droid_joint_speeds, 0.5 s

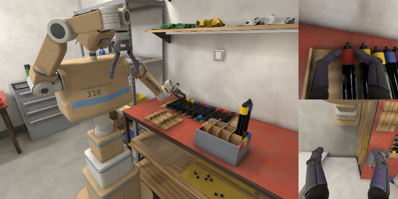R joints 154 -18 -138 56 69 96 -156, 282 34 1269, 0 0 -100, 0 100 0, 126, tips 0 -74 146, 0 74 147. L joints 30 28 121 85 -5 -70 59, 43 825 833, 25 67 -70, 94 1 35, 26, tips 0 20 145, 0 -22 146. Torso joints 518. Base. Camera 933 -395 1447, -69 61 -39, 67 74 -4

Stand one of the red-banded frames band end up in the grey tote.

[0.00, 0.00, 0.00, 0.00, 0.00, 0.00, 0.00, 0.00, 0.000, 0.000, 0.000, 0.000, 0.000, 0.000, -0.27, -0.18, -0.56, 0.16, 0.41, 0.01, 0.13, 0.91, 0.000, -0.002, -0.001, 0.000, 0.000, 0.000, 0.000, 0.000, 0.000, 0.000]
